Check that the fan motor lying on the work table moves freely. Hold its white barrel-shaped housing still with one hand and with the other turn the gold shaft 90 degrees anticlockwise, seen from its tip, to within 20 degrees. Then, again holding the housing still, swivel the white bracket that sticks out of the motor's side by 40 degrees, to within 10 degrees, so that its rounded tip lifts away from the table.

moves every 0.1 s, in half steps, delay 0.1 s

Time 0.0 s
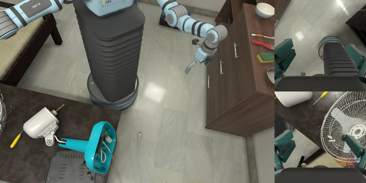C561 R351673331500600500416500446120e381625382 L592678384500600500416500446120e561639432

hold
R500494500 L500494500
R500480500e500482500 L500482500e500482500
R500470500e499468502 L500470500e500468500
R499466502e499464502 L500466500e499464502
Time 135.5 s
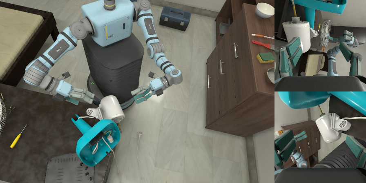C561 R454686334572569488433573515118e389688377 L513693347412526461477404488094e544692424

R500456500e500458500 L500456500e500458500
R502456501e500458500 L499456502e500458500
R502456501e499456502 L499458502e500458500
R500456500e499456502 L502456501e500456500
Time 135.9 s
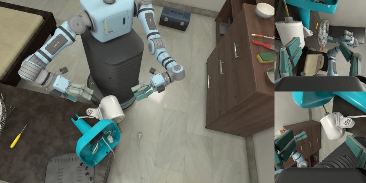C561 R454677334572569488433573515118e389679377 L513684347412526461477404488094e544683424

R500456500e497454501 L502456501e500456500
R500456500e497456501 L500456500e500456500
R500458500e497456501 L500458500e500458500
R500456500e499456502 L500456500e500456500
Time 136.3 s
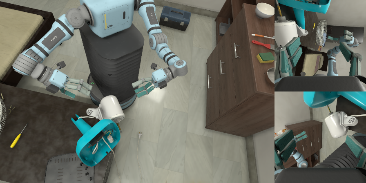C561 R454667334572569488433573515118e389669377 L513675347412526461477404488094e544674424

R502454501e500456500 L500456500e500456500
R501452503e500454500 L500452500e500454500
R499454502e500456500 L501452503e500456500
R500458500e499458502 L501458503e500460500
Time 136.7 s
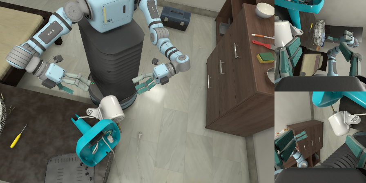C561 R454658334572569488433573515118e389659377 L513665347412526461477404488094e544664424

R500460500e499458502 L500460500e500458500
R500458500e499458502 L500458500e500458500
R500458500e499458502 L500458500e500458500
R502456501e500458500 L500456500e500456500
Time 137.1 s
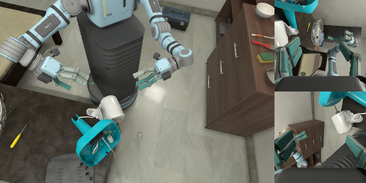C561 R454649334572569488433573515118e389650377 L513656347412526461477404488094e544655424

R502456501e500458500 L500456500e500456500
R500456500e499456502 L500456500e500458500
R500456500e499456502 L500456500e500458500
R500458500e499458502 L499458502e500458500
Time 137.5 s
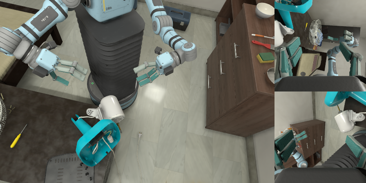C561 R454639334572569488433573515118e389641377 L513646347412526461477404488094e544646424

R500456500e500456500 L501456503e500458500
R500456500e497456501 L502458501e500458500
R502460501e493454505 L500462500e500458500
R501468503e488456509 L500468500e499462502
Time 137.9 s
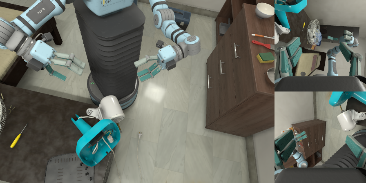C561 R454630334572569488433573515118e389632377 L513637347412526461477404488094e544637424

R499476502e492468507 L500476500e500472500
R498484499e497482501 L502484501e500484500
R500490500 L500492500
hold
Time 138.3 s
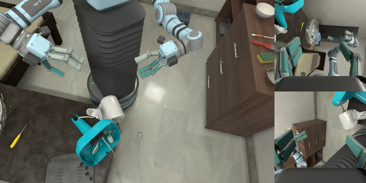C561 R454625334572569488433573515118e387624379 L513632347412526461477404488094e544630424

L500498500
hold
hold
R511522497494498506500 L522502506501496498500
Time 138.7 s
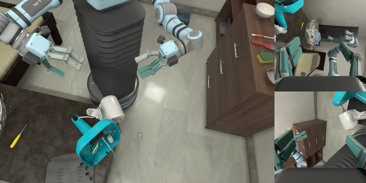C561 R454624334572569488433573515118e387624378 L513632347412526461477404488094e544630424

R523548492489496512500 L546508513502492497500
R534570489485496519500 L569514517502490497500
R541584489482494524500 L582516517502488497500
R544590488478492526500 L589518521503486495500
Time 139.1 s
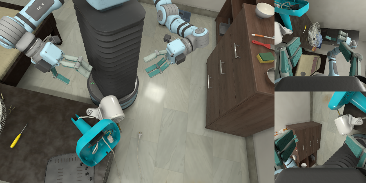C561 R459636332565574484426567507118e391630377 L524634349415529456475404485094e548633426

R544592488478492526500 L589520521503484495500
R543592490480492527500 L587520520503484495500
R541592493481492528500 L585518521503486495500
R540592495482490531500 L586518522503486495500
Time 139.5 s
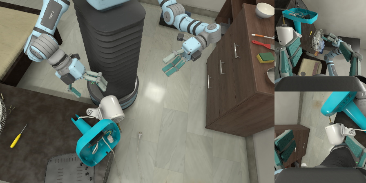C561 R469656330551582476414551493118e406646376 L543638354422533447473406480094e557637432

R539592497484488532500 L586518519503486495500
R537590503485486533500 L572516516505488496500
R535586507488486532500 L550510513504492498500
R529580510491488532500 L526504508502496497500
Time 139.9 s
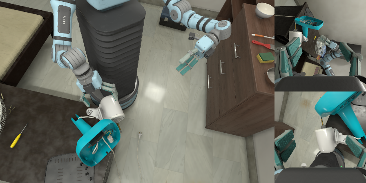C561 R477676330534590472407529479118e426661382 L559642358428537442473407475094e565636437

R527576513494488534500 L506500501
R525574517496488535500
R525572521498490536500
R521568524500490537500
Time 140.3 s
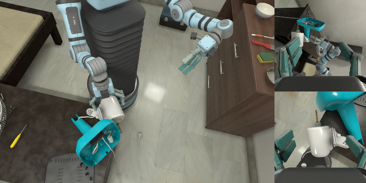C561 R483693332515595471405506470118e444668391 L561642358429538441472408474094e566635438

R520564525502490536500
R518560524502492536500
R517560523502492536500
R513560521501494535500
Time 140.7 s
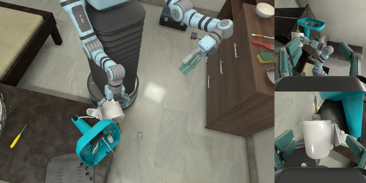C561 R487707337491596474409481463118e459669399 L561642358429538441472408474094e566635438

R508560518499496534500
R498562508493498535500
R490558501491500532500
R489544498490500525500
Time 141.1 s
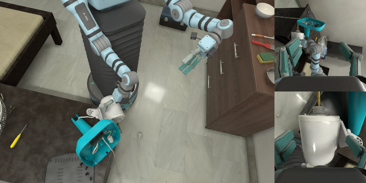C561 R488721340466590472418457462118e468666402 L561642358429538441472408474094e566635438

R492526498494500515500
R496512500
hold
hold
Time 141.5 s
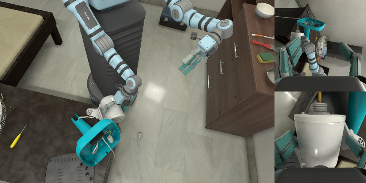C561 R486726340457585469422448464118e472663401 L561642358429538441472408474094e566635438

R494508499497500505494
R490518497496500511500
R490518497495500513500
R492514498496500511500
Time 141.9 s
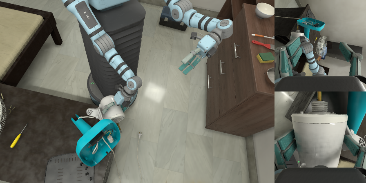C561 R485728339453582467425443466112e473662400 L561642358429538441472408474094e566635438

hold
R500502500
hold
R500500500500500500460
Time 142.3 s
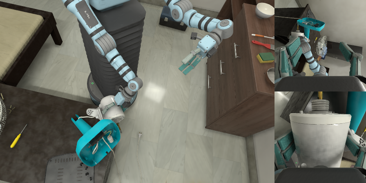C561 R484729339449579466428439467112e475658397 L561642358429538441472408474094e566635438

R500498500500500500460
R500498500500500500460
R498498499500500500490
R498498499500500500490
